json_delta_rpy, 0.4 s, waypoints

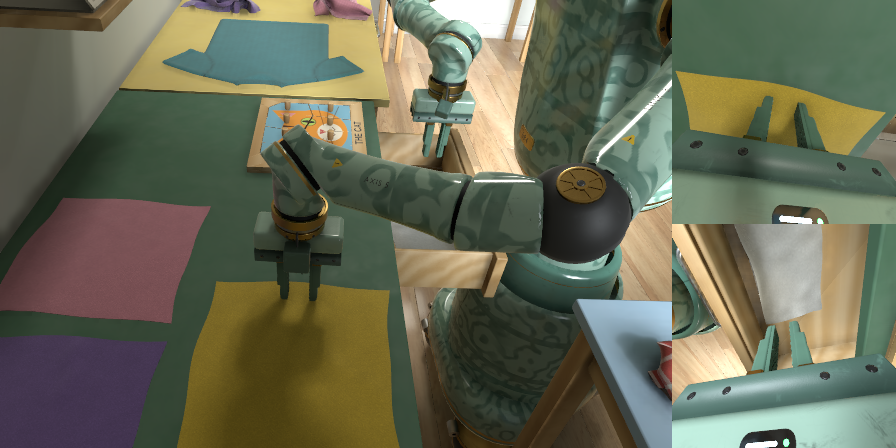R 293 -92 773, 1 0 -100, 100 -5 1, 16. L 567 278 773, 0 1 -100, -99 11 0, 29. Base. Camera 577 760 1307, -9 -76 -65, -100 7 5

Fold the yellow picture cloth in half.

{"right": {"position": {"x": 0.1, "y": -0.1, "z": 0.1}}, "left": {"position": {"x": -3.2, "y": -34.8, "z": -1.6}, "rotation": {"roll": -0.3, "pitch": 0.1, "yaw": -0.1}}, "base": {"forward": -0.1, "left": 0.0, "turn_left": 0.0}}
